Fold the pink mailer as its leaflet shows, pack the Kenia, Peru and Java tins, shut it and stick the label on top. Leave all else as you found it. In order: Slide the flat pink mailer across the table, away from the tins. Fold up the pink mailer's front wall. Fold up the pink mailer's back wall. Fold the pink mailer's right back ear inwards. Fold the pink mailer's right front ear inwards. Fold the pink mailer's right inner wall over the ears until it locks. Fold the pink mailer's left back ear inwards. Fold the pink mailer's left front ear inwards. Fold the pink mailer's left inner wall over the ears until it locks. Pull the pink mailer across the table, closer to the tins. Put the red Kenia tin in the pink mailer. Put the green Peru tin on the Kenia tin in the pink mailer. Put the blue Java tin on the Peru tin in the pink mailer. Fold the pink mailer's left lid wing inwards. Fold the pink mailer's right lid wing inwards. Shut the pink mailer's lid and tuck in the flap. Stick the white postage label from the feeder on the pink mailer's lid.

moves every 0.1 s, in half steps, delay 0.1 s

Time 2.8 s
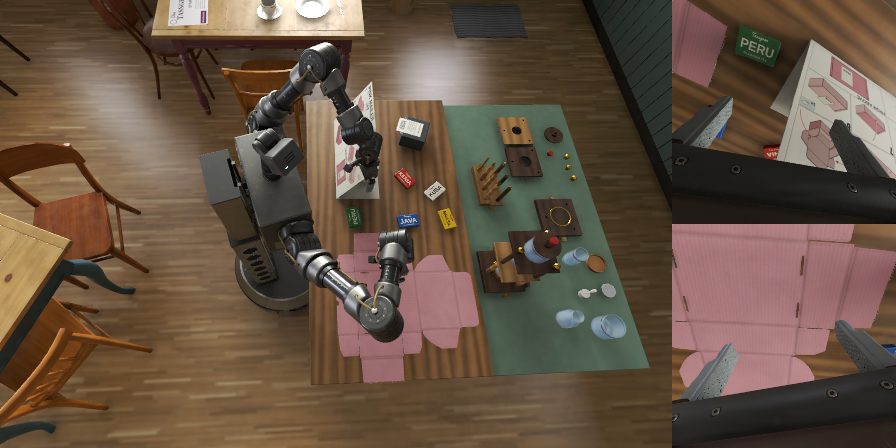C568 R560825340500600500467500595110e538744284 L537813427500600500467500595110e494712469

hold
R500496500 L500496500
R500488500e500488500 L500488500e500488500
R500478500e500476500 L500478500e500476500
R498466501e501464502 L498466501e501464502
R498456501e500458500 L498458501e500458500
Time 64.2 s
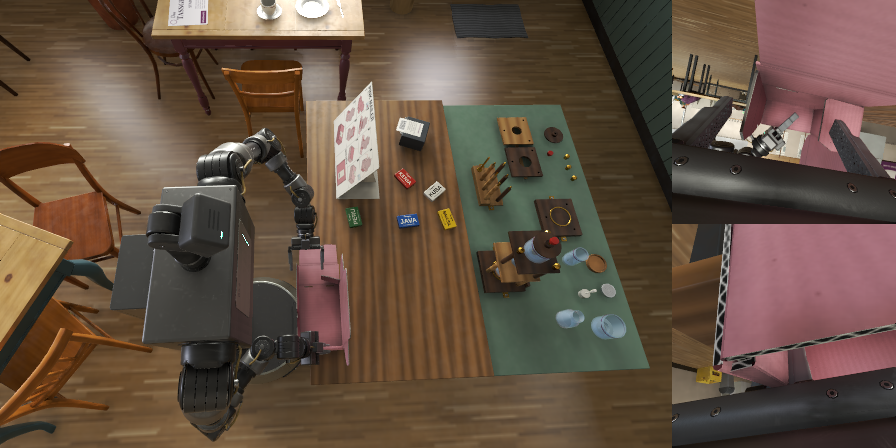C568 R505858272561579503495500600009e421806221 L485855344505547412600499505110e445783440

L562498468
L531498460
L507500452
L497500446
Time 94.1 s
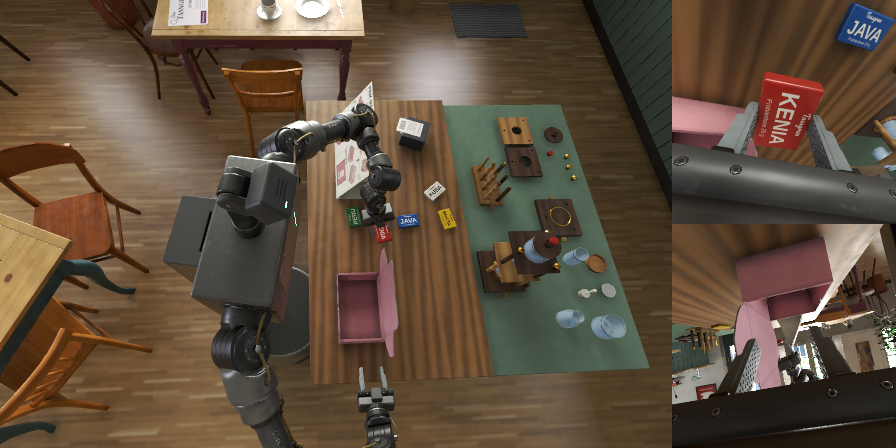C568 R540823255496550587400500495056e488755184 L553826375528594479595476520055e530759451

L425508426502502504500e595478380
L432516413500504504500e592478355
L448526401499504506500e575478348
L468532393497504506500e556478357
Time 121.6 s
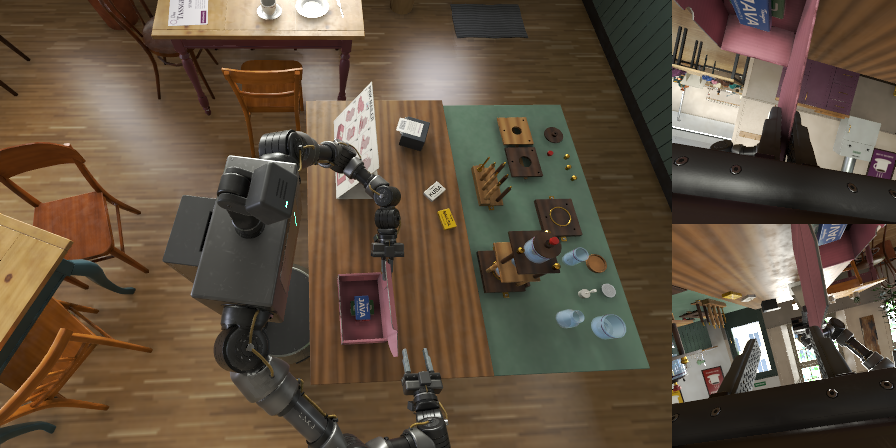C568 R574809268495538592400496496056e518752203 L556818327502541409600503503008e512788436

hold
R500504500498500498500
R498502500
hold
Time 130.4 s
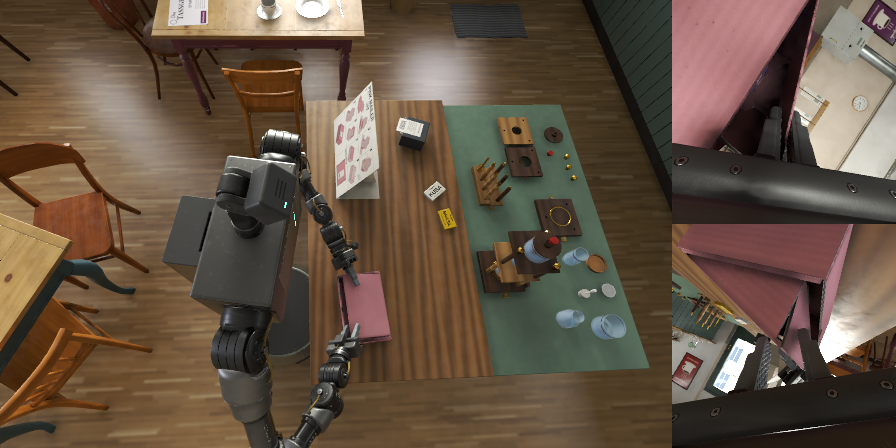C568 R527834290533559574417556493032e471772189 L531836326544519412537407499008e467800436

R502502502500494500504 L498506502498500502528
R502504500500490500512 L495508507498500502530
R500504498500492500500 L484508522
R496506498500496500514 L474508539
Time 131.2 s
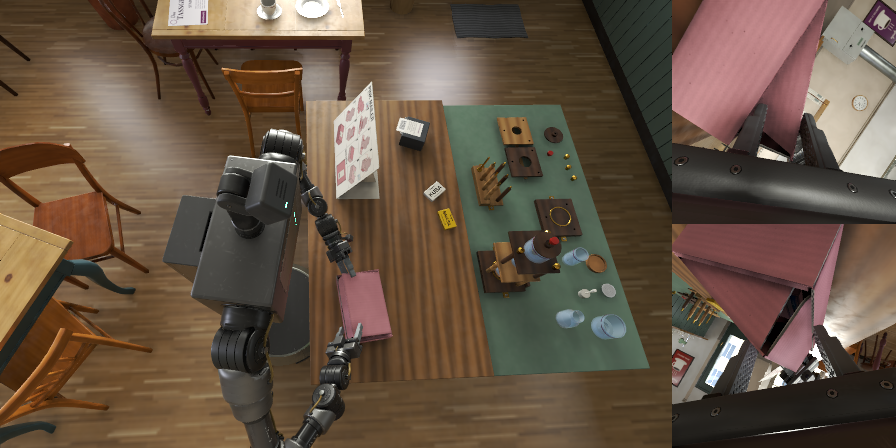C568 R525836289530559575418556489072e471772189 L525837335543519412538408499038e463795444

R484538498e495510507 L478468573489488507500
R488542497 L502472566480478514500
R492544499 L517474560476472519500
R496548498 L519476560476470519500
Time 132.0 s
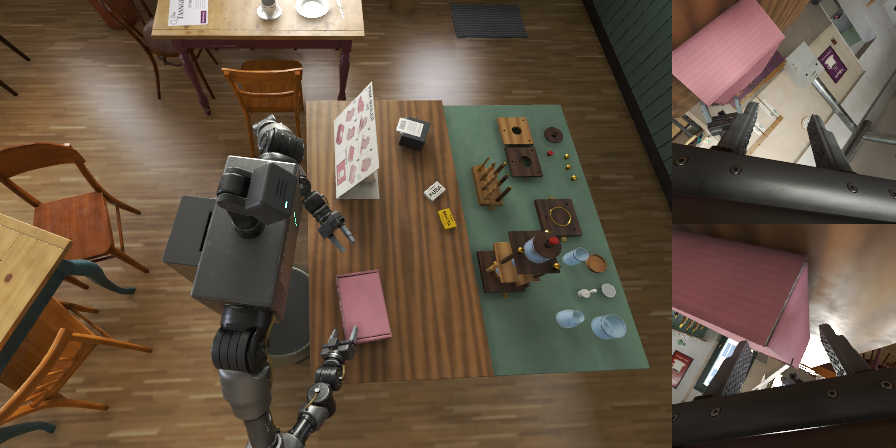C568 R521849289530559575418556489076e469776192 L524827362563510423551420532056e446782457

R522422477517514506500 L515480559478470521500
R538408459533526510500 L515482557478470521500
R550402444544536511500 L515480559476470521500
R555402439545542507500 L515482557476470519500
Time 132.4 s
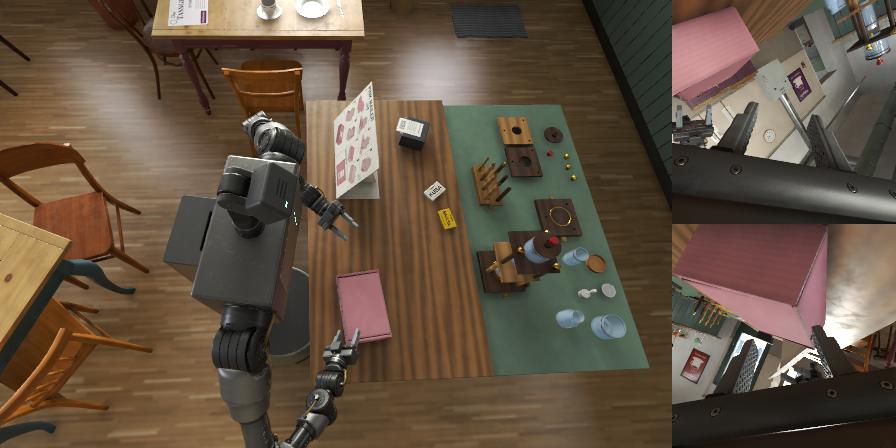C568 R525836284535552578415553503056e466770186 L527823374576509436553435554056e438778457

R559402437545546507500 L515482559478468521500
R559404437541544507500 L513482559478468521500
R559402437540544512500 L511482559478470521500
R557404437538542514500 L513484559476470521500e478482501
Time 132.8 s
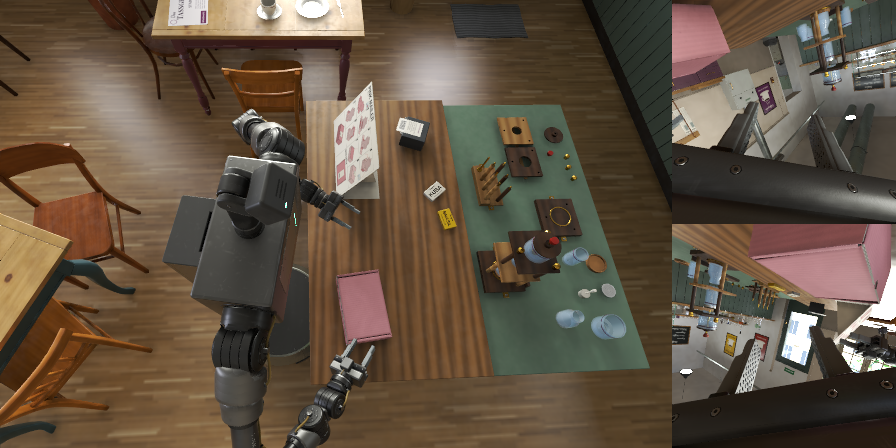C568 R536816272556531577419541542056e458762181 L529819386587512452547453574056e430775456

R555404437534540516500 L513482559476470521500
R553408438530536519500 L513482559478470521500
R551410438525534521500 L511482559478470521500
R547414438519532522500 L509482559478472521500
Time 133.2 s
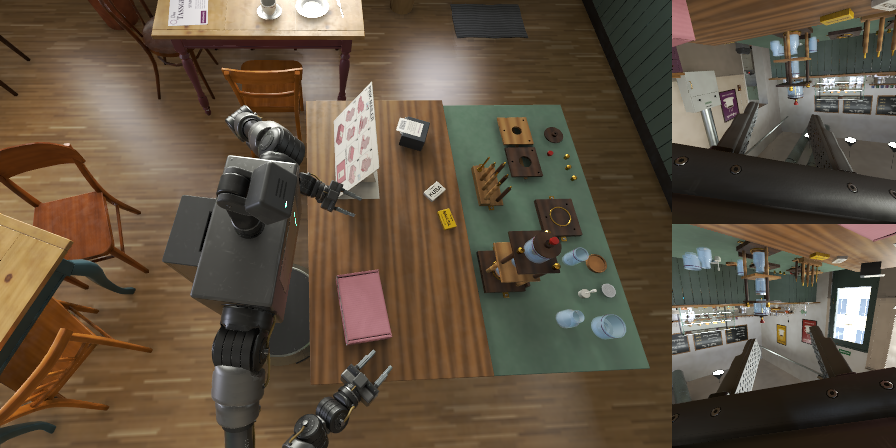C568 R547797259572522565431519570056e455754176 L532815398593519468536472589056e426771456

R544418445511528523500 L507482558476472521500
R539424451505526522500 L508482555478474519500
R532434462500522518500 L507484547480476518500
R523448469497518512500 L505486540486480516500
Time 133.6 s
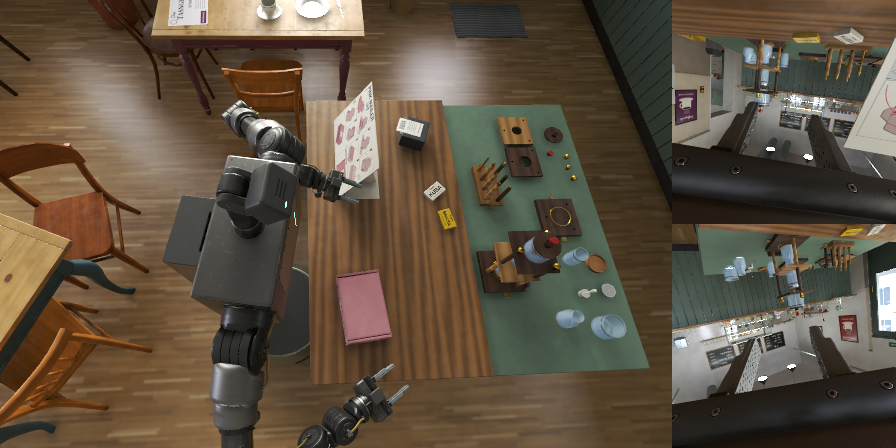C568 R556781248581528552445502584056e455741172 L533812410594528483520492598056e424767459

R514470482497510508500 L501492524491488509500
R505488493
R500498500500500500500
hold
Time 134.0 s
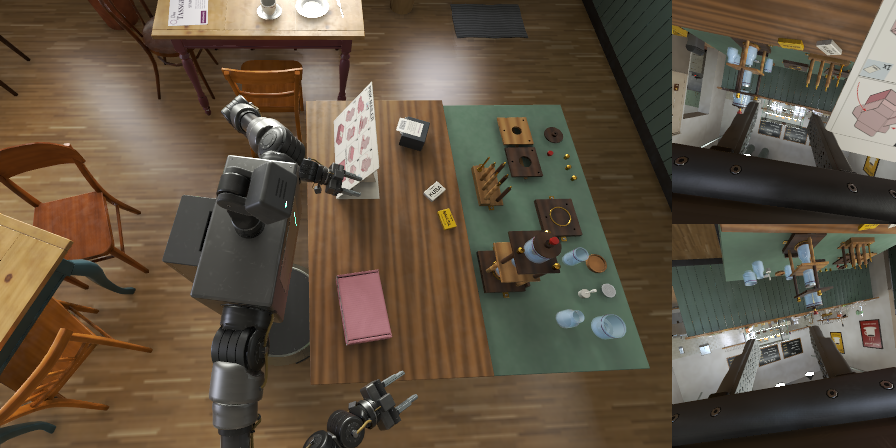C568 R560773244583535544453500588056e457735171 L534810416593534489511500599056e424764461

hold
hold
B500500501
B500500506
B500500513
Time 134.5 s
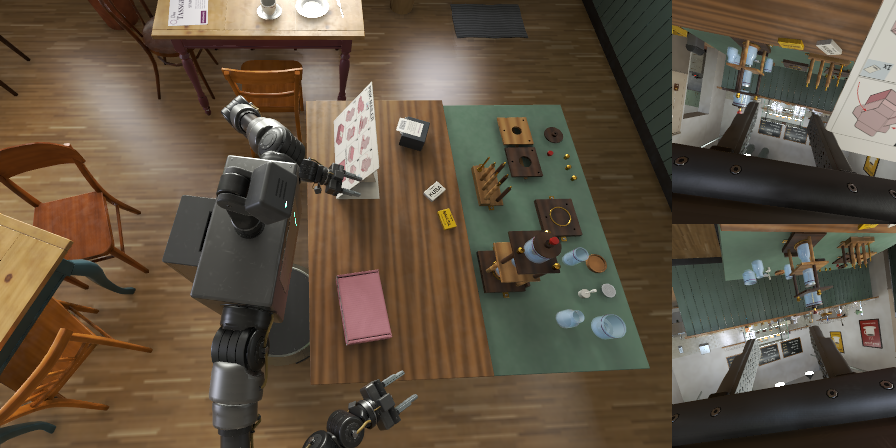C568 R560773244583534545452500588056e456735171 L534810415593534489511500599056e424764461

B500500521
B500500527
R502500502 B500500534
B500500541
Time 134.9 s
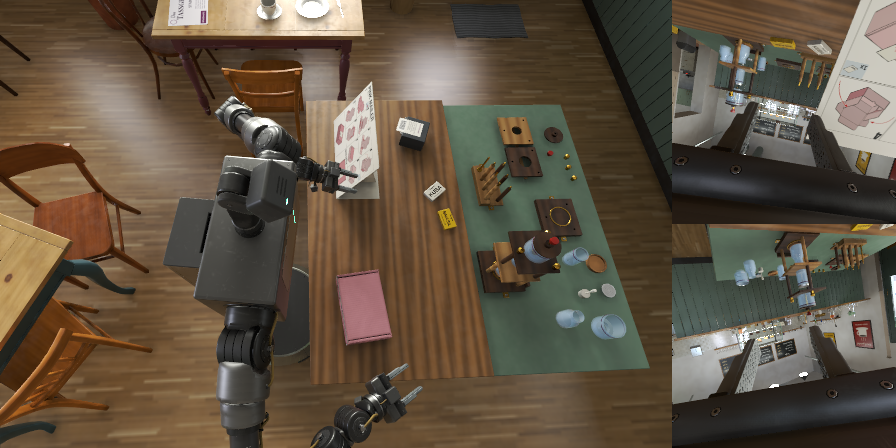C568 R564773250580534549448500585056e465735171 L529810420594534494506500600056e417764459

L498500502 B500500547
B500500552
R500500502 B500500557
B500500563
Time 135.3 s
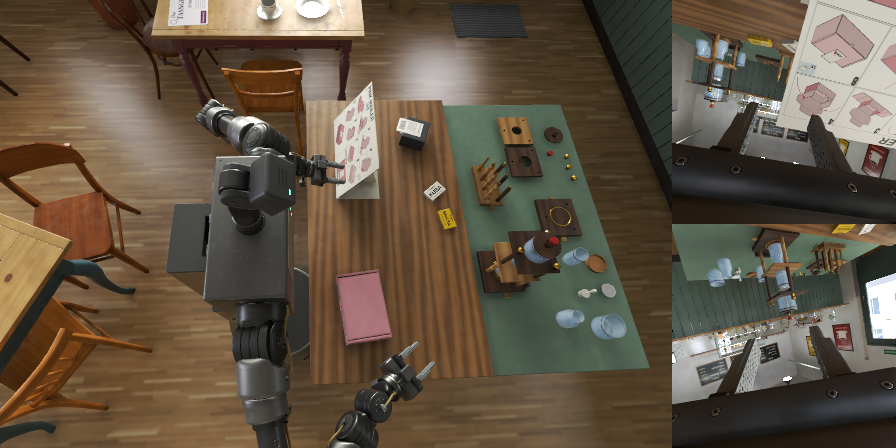C568 R574773266573534559437500578056e485736176 L517810431594534506493500600056e400764455

B500500567
B500500573
B500500576
L498500499500498500500 B500500579
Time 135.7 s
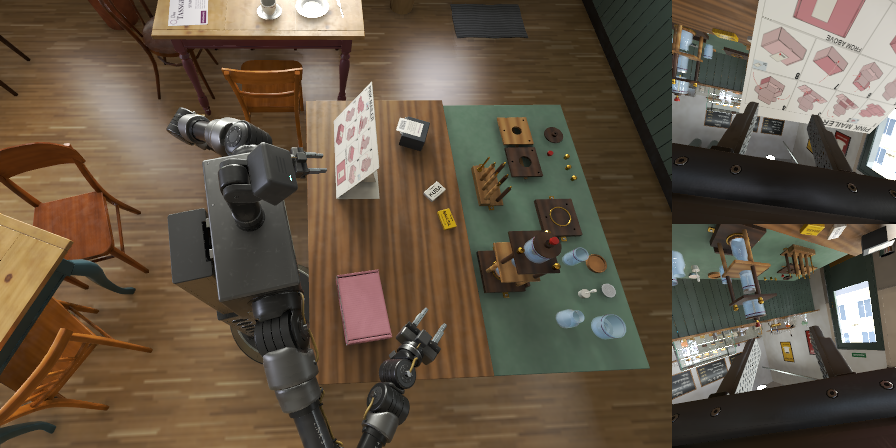C568 R583774293560534572423500564056e515736187 L496810443591534524474500597056e377764444

R499500502 B500500581
B500500586
R499498502500498500500 B500500587
L499500502 B500500587
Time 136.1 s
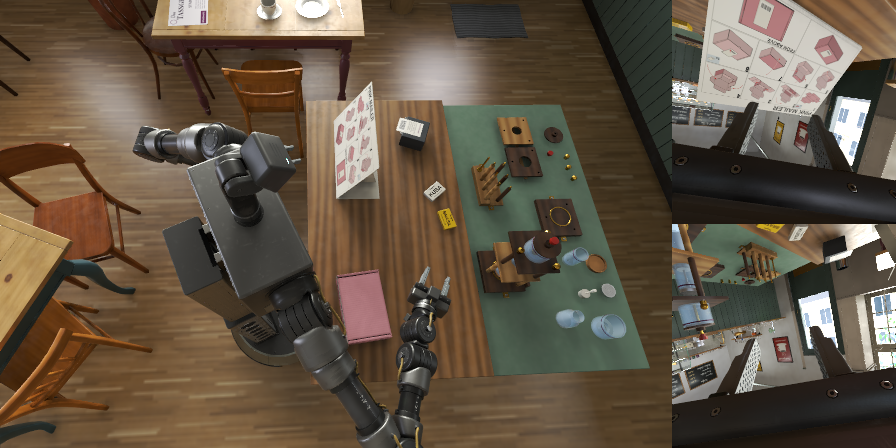C568 R588774327542534584410500544056e547736208 L468810452582534546451500587056e352764424

B500500588
B500500589
B500500588
B500500587
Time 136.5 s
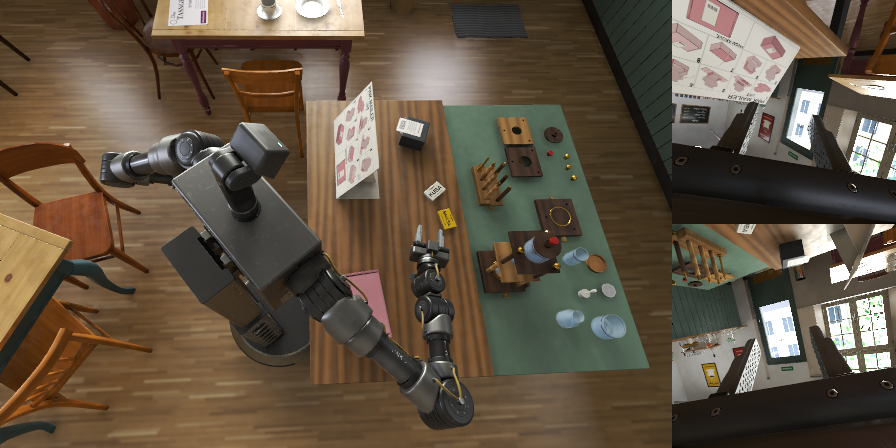C568 R584773364518534592402500519056e574736237 L436810454568534565431500572056e331764398

B500500586
B500500583
B500500581
B500500578
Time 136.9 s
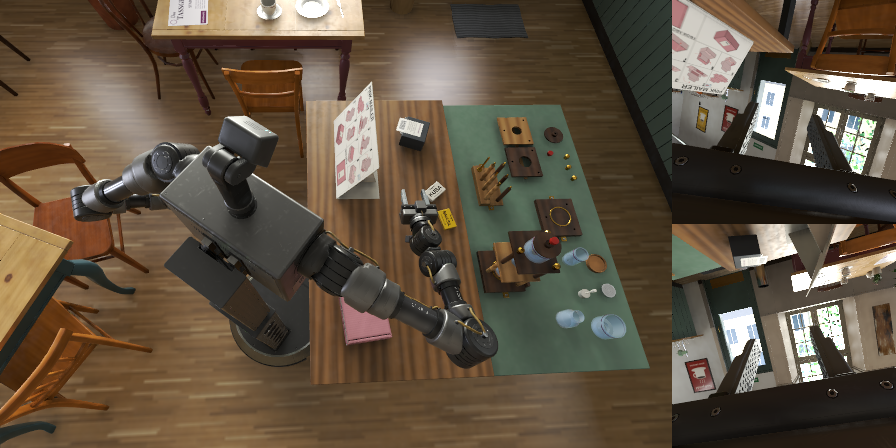C568 R572773397495534594400500494056e593736272 L406810448550534580415500553056e318764368

R502500499 B500500574
B500500570
B500500566
L503500501 B500500560
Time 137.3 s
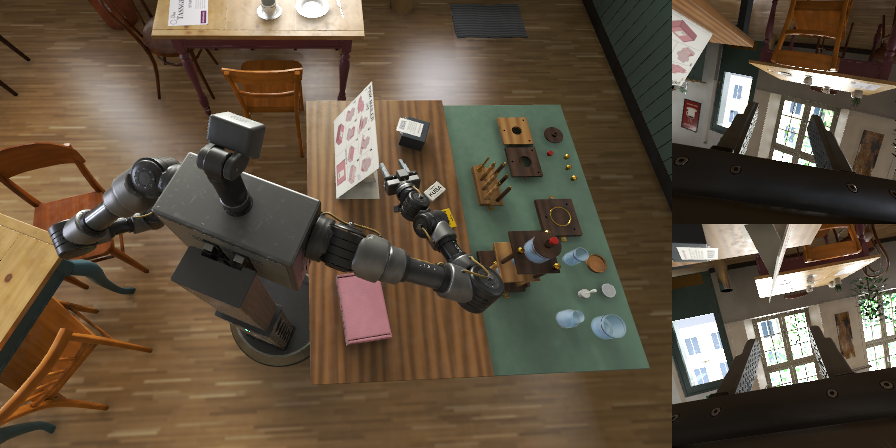C568 R554773423475534591404500473056e602736306 L381810437531534589406500533056e312764340

R499500498 B500500553
B500500549
B500500542
B500500536
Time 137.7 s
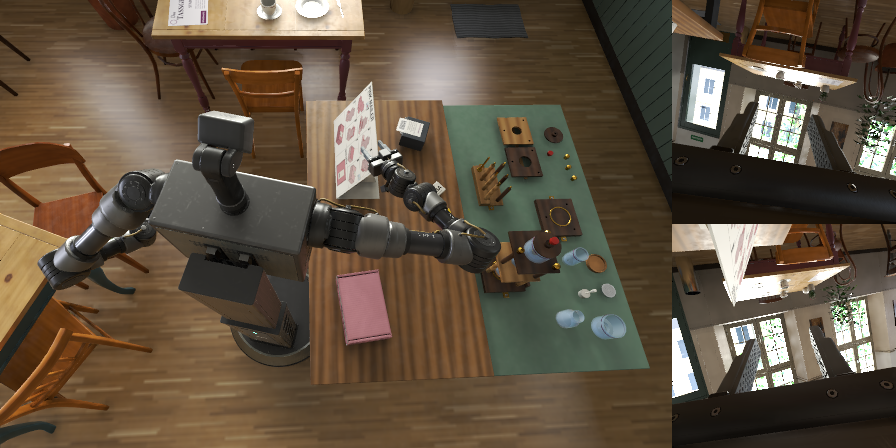C568 R538773440460534585409500458056e604736332 L365810425516534593402500517056e313764318

R502500500500502500500 B500500530
B500500523
B500500516
R502500498 L502498502500502500500 B500500509
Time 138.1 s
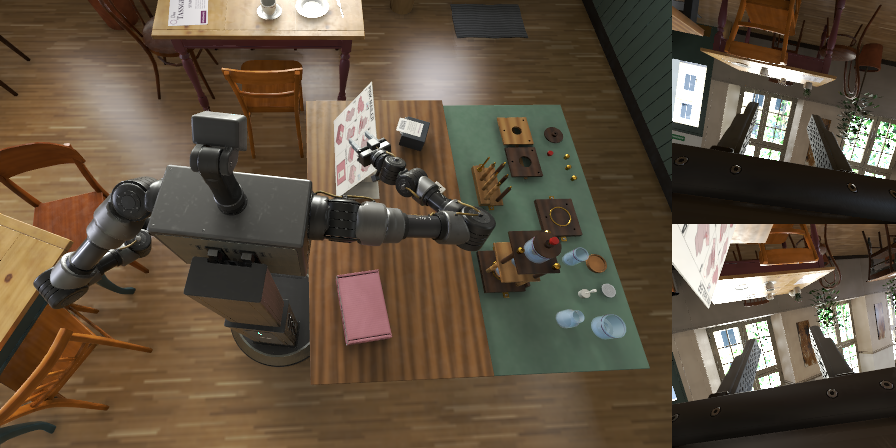C568 R528773448454534582413500450056e603736346 L356810418508534594400500508056e314764307

B502500503
B510500500
B521500499
B534500499
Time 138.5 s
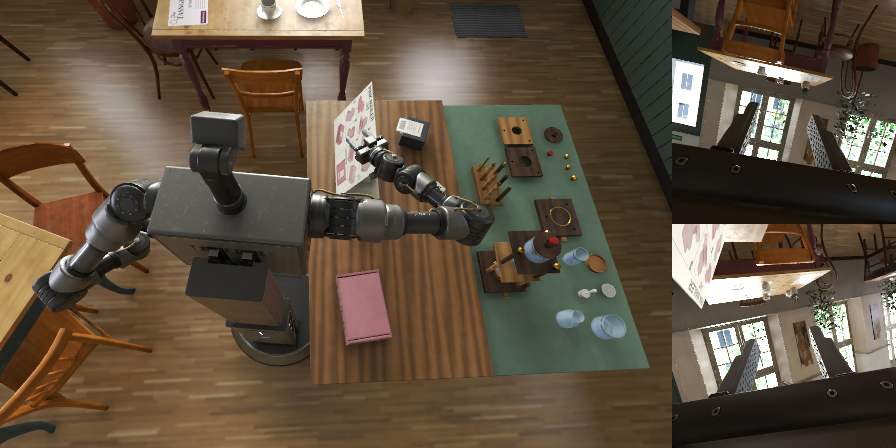C568 R526773449452534581414500449056e603735350 L355809417507534594400500508056e314764306

B545500499
B554500499
B560500499
B565500499
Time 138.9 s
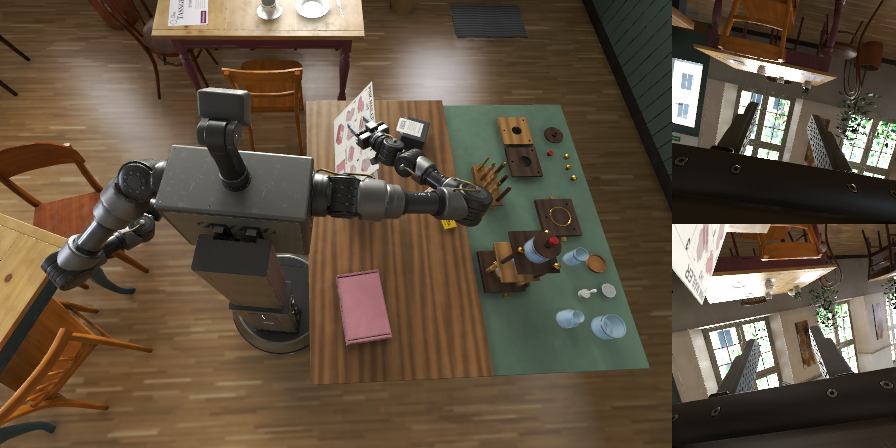C568 R527773467452534581414500449056e604735367 L357810435507534594400500508056e316764324

B568500499
B569500500
B565500500
B560500500
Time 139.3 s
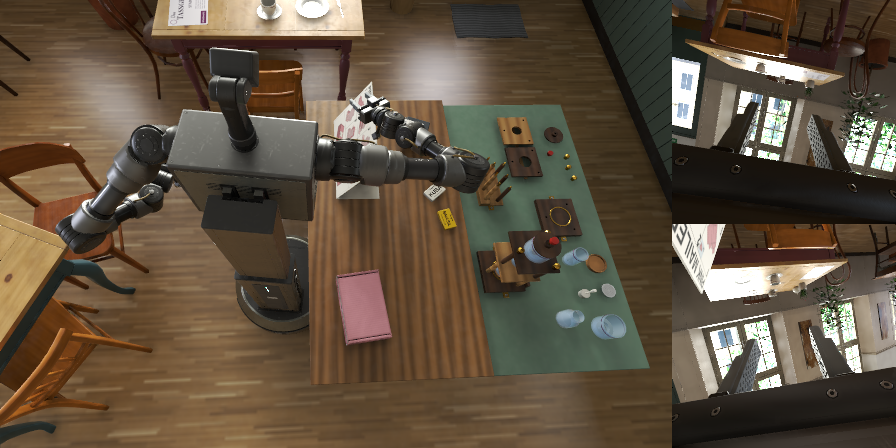C568 R530773495452534581414500449056e607735395 L359810463508534594400500508056e318764352

B554500499
B545500499
B533500500
B522500500
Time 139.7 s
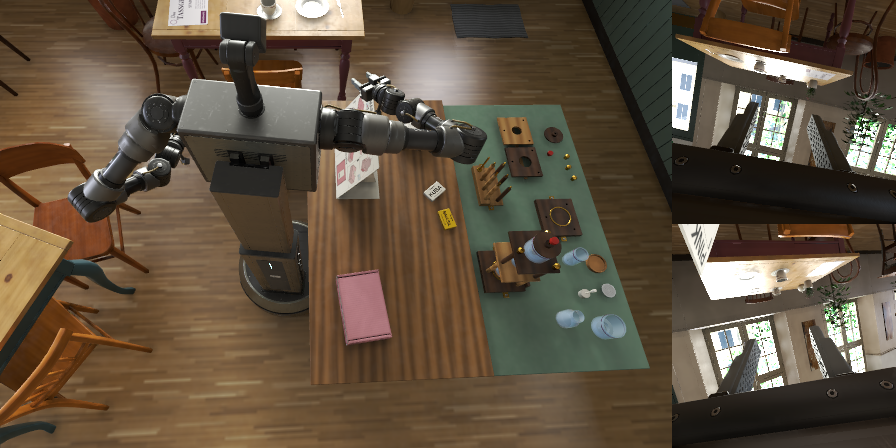C568 R532774520453534581414500449056e609735420 L361810489508534594400500508056e320764378

B510500500
B502500496
B499500490
B499500481
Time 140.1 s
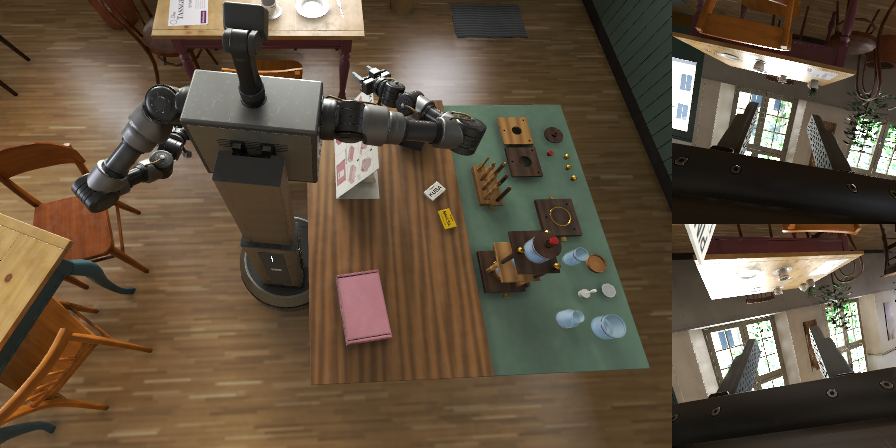C568 R533774524453534581414500450056e609735423 L362810493508534594400500508056e320764381

B500500473
R502502504 B500500465
B501500458
L502500500 B500500451
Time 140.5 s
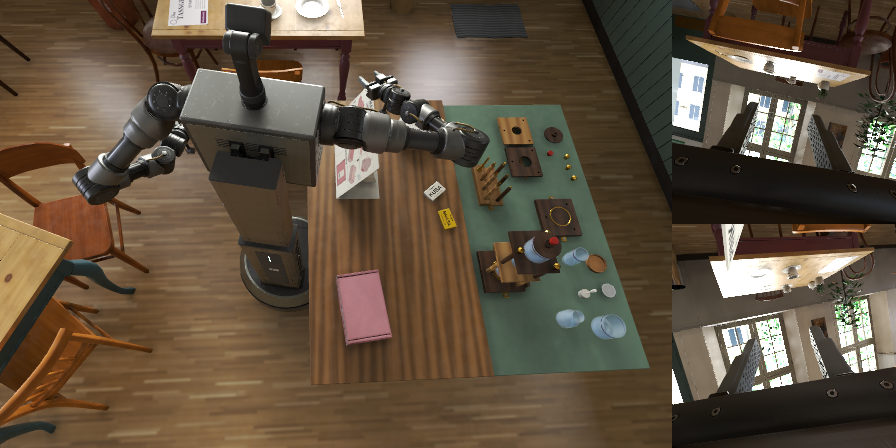C568 R541774517459534584410500456056e610735411 L368810498515534593401500516056e319764390

R501498496 B500500444
B500500438
B500500433
L501500502 B500500427
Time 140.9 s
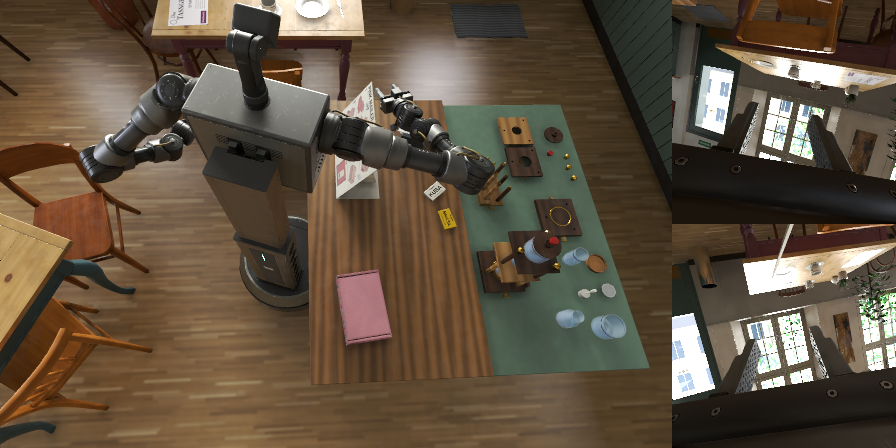C568 R558773501472534590404500471056e609735386 L384810510529534590405500531056e318764411

L501500502 B500500423
R501500497 B500500420
B500500417
B500500415
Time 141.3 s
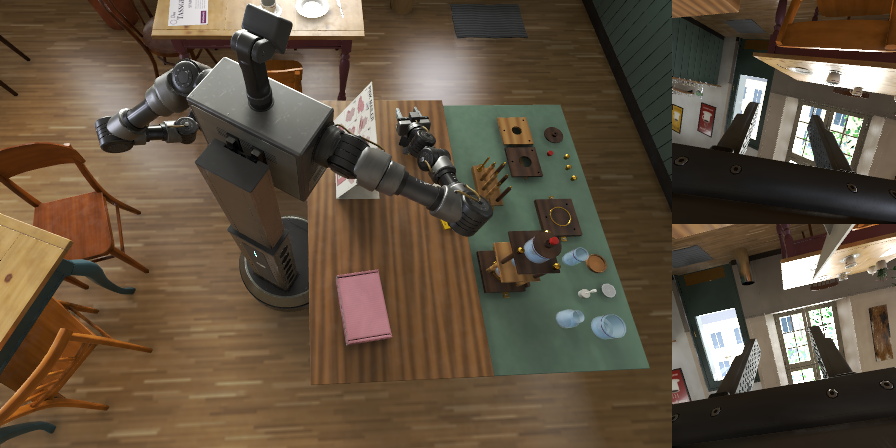C568 R576773475493534594400500492056e601735351 L409810522548534581414500551056e323765440

B500500413
B500500413
B500500413
B500500414
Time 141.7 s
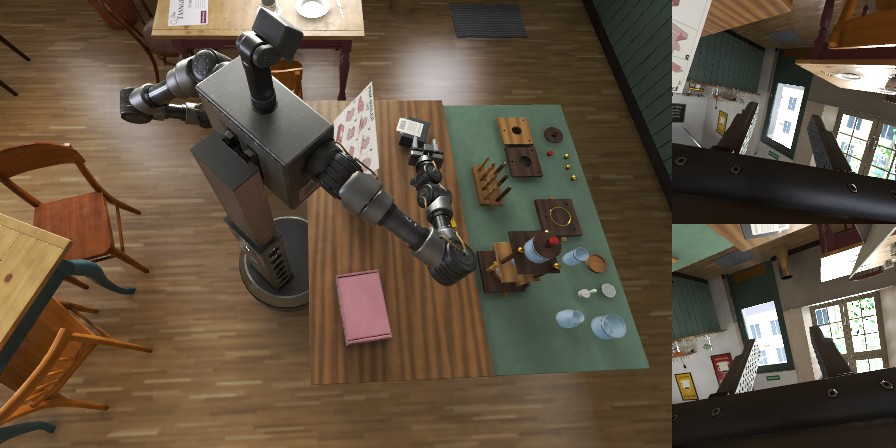C568 R590773441516534593402500517056e582735315 L439810529567534566429500571056e335765470

B500500415
B500500419
B500500423
B500500427
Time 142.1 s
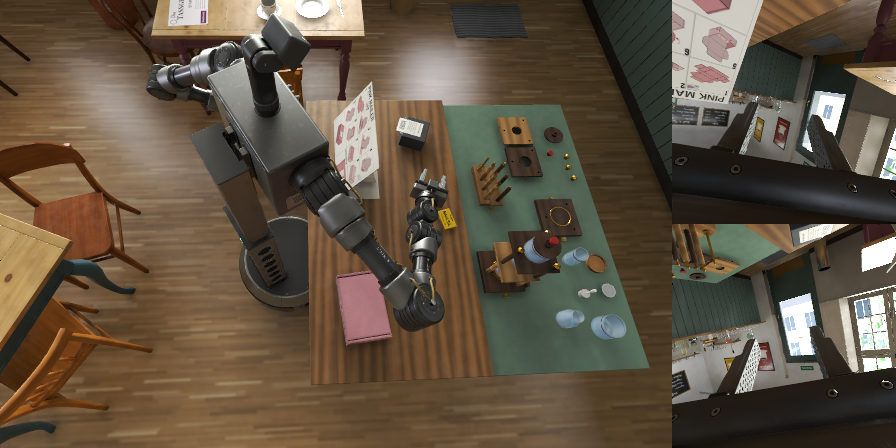C568 R594773406538534586409500541056e557735286 L470810527581534548449500586056e355765496

R499500502 B500500431
B500500436
B500500443
B500500450
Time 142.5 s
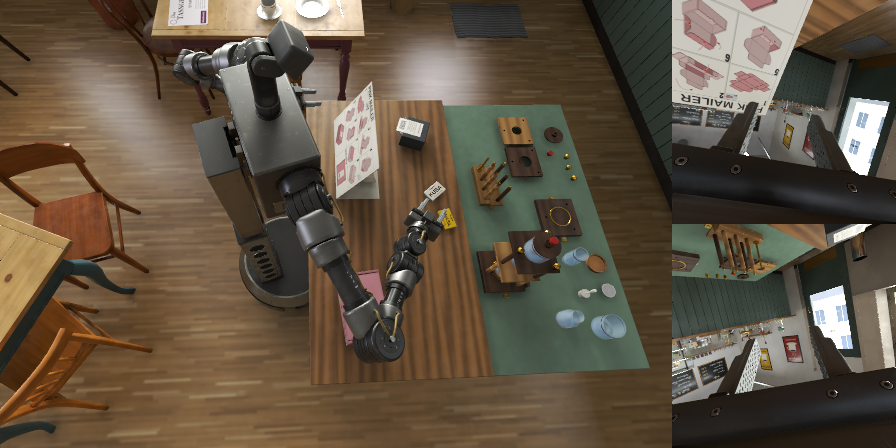C568 R591773374557534575420500560056e525735263 L497810520589534529469500595056e380765517

B500500457
R501500502 B500500464
L498500501 B500500472
B500500480
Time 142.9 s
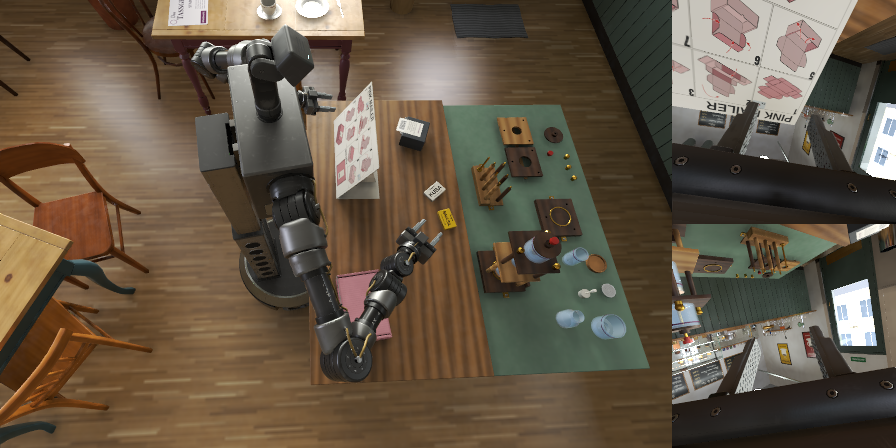C568 R587773359564534569427500568056e512735257 L509810514592534519480500598056e390765522

R500498502 B500500488
hold
R499500504
hold
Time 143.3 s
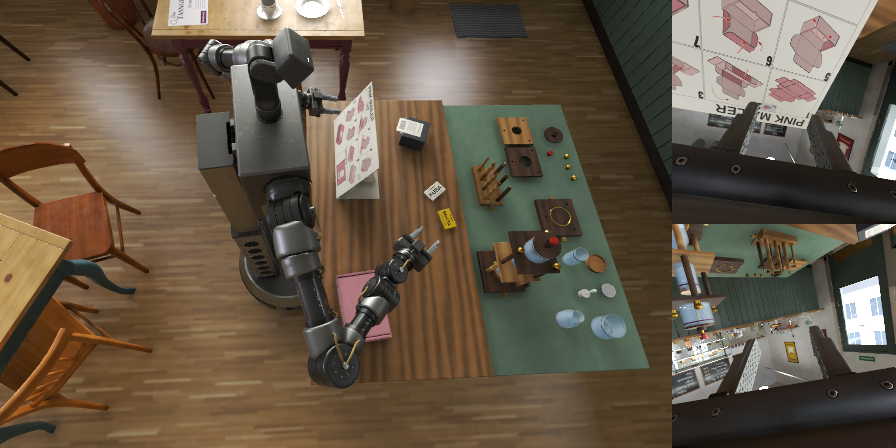C568 R585773354567534566430500571056e506735255 L513810512593534515484500599056e395764525

hold
hold
R500502500 L500502500
R500510500e500510500 L500510500e500510500
R500524500e500524500 L500524500e500526500
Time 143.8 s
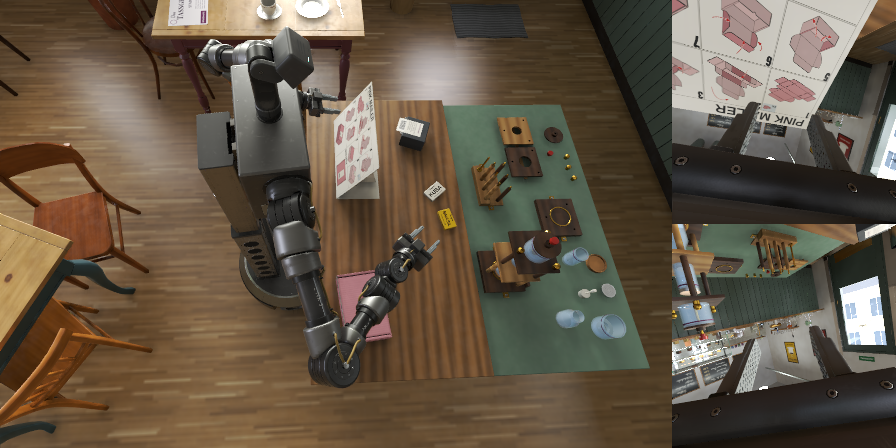C568 R585774354567534566430500571056e506735255 L513810512593534515484500599056e395764525

R500540500e500540500 L500540500e500540500
R500552500e500548500 L500552500e500548498
R500556500e500552502 L500556500e501550496
R500548500e500548500 L500548500e500546498
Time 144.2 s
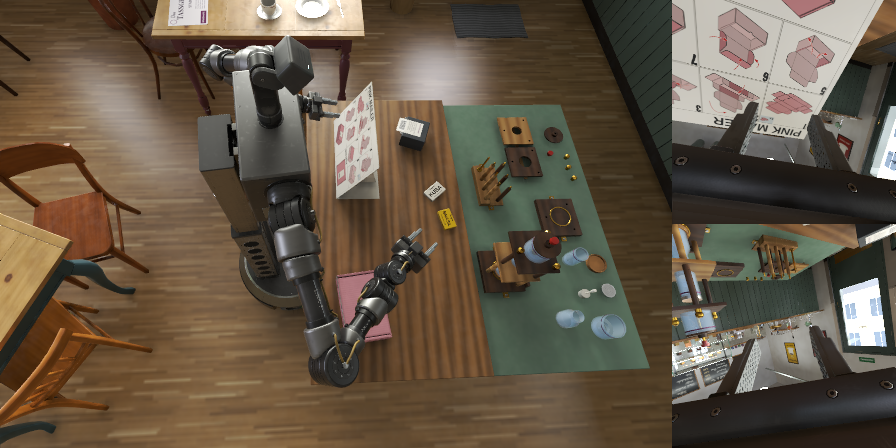C568 R585781354567534566430500571056e506743255 L513817512593534515484500599056e395771525

R500544500e500546500 L500544500e500544500
R500542500e500544500 L500542500e500544500
R500542500e500544500 L500542500e500544500
R500544500e500544500 L500544500e500544500
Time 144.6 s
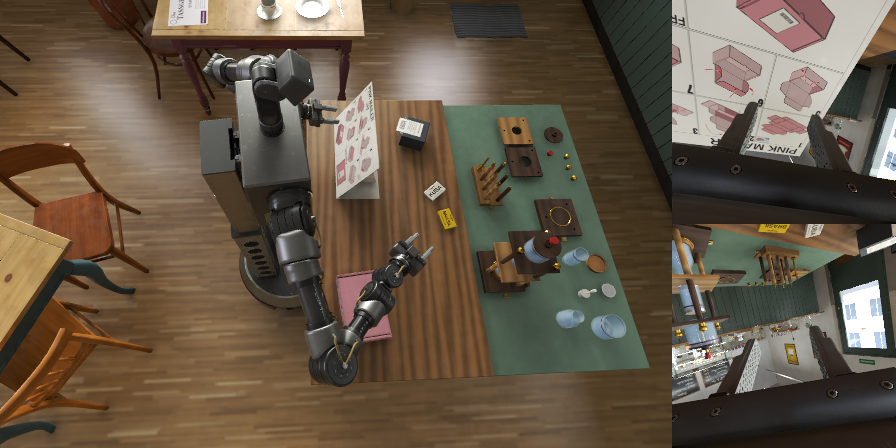C568 R585791354567534566430500571056e506752256 L513827512593534516484500599056e395781524

R500546500e500544500 L500544500e500544500
R500540500e500540500 L500538500e500542502
R500528500e500534498 L500528500e499536504
R500512500 L500514500
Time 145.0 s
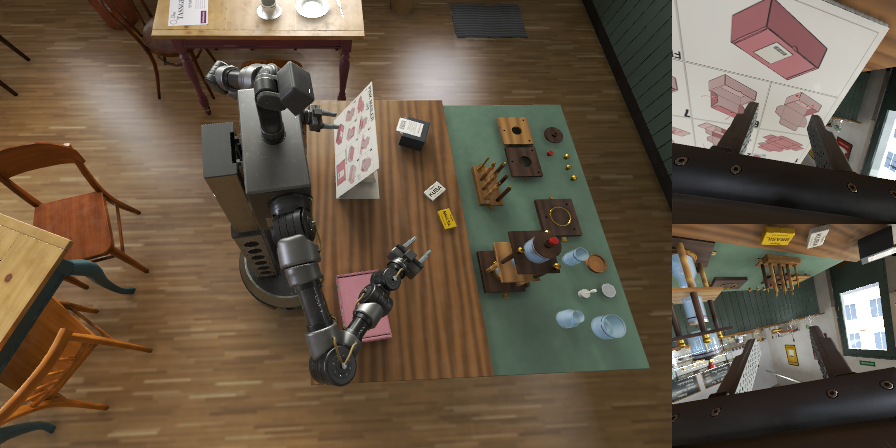C568 R585800354567534566430500571056e506761256 L513836512593534516484500599056e395790524

hold
hold
hold
hold
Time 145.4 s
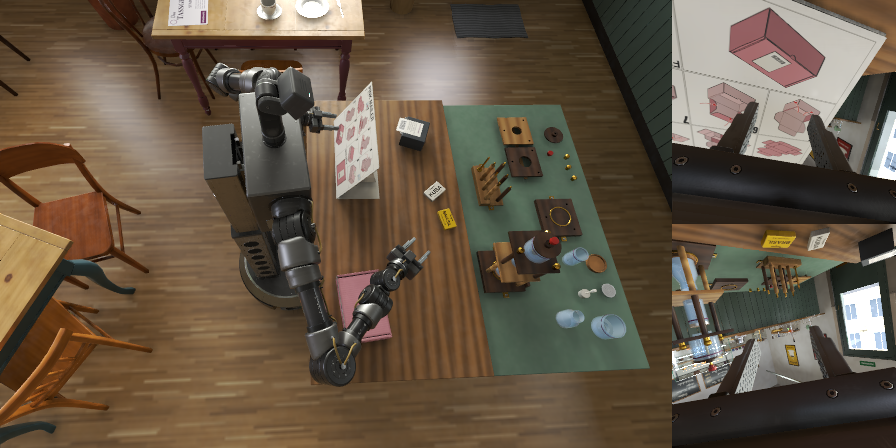C568 R585801354567534566430500571056e506763255 L513837512593534515484500599056e395792525

L508482534513510484480
L515462567528520468500
L523452593539524462500
L528452596541522464500
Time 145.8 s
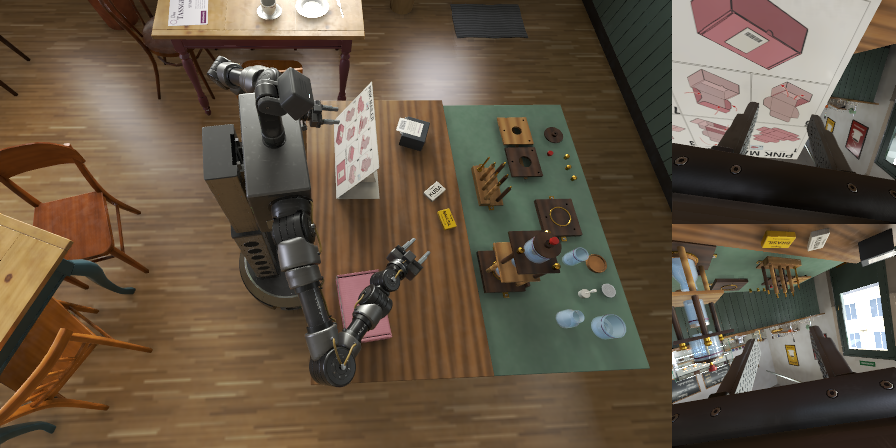C568 R585801354567534566430500571056e506763255 L515833520598519510492489599048e396788530

R500500500 L536454597544522467500
L544456591547522471500
L553460584549522474500
L563468573550522478500
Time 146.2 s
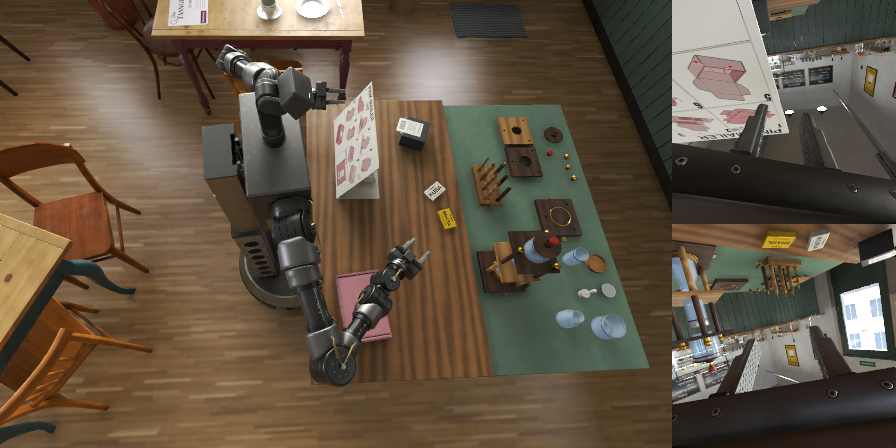C568 R585801354567534566430500571056e506763255 L523824539600496496502459591036e404783540

L572482555550524480500
L580494534552524482500
L586508508551526484500
L589520489551526486500
